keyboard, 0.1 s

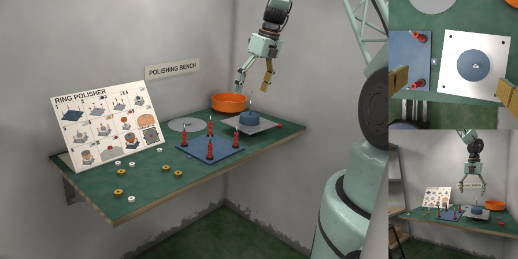R 259 389 1367, -21 98 6, 79 13 59, 154. Base. Camera 625, 0 39 92, 100 -1 0

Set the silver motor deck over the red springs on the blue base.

> d9 r2 w16 j1 z13
